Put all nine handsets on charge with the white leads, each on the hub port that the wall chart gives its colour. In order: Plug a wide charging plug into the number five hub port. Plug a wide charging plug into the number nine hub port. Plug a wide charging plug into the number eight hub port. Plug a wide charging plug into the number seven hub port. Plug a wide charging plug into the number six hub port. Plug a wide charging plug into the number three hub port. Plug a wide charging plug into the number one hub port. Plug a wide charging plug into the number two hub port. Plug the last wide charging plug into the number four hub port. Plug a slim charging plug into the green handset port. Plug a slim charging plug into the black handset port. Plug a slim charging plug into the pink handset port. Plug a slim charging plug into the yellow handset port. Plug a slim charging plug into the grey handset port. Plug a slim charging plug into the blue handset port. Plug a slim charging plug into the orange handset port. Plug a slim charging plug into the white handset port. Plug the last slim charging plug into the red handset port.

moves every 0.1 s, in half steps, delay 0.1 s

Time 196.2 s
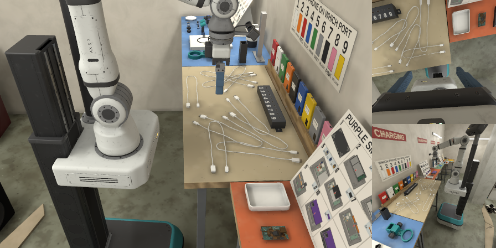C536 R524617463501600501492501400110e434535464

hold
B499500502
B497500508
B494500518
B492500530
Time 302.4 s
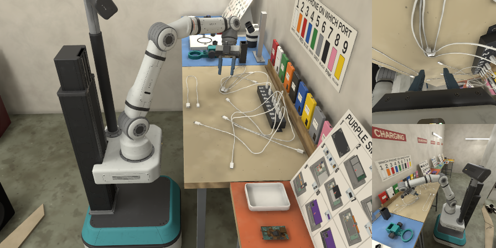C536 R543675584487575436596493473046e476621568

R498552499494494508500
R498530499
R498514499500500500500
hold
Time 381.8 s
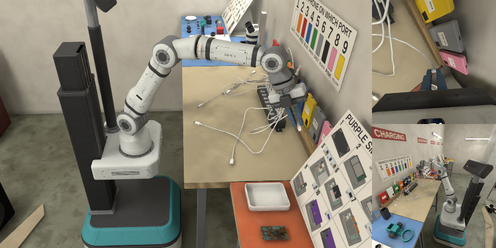C536 R592656465543587477579451462011e484617519

R503464484539538482500
R504464482539540482500
R507468484539540480500
R508468482539540480500
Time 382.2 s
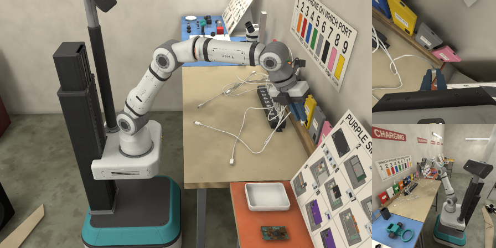C536 R592649462550586489556459428011e485619514

R515470481539538480500
R522474481539538480500
R530478483539540482500
R538480484537538481500
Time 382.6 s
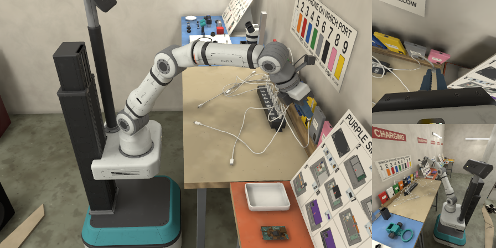C536 R595642458560580498527478406011e486621509

R558494487529530484500
R568506489520522489500
R559520496511512494500
R536522498
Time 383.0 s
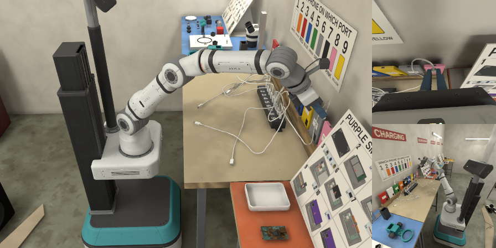C536 R606641456567574501503498400011e495629504

R515512500
hold
R500500500
hold
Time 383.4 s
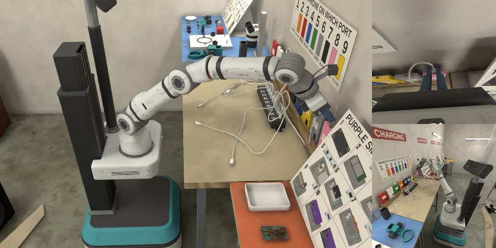C536 R611644456568573501502500400011e498633502

hold
R500504500
R500510500
R500512500
R500510500
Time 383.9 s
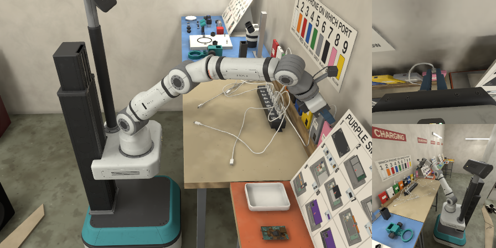C536 R612645455568573501502500400011e498632503

R500510500
R500510500
R497512501
R500516500
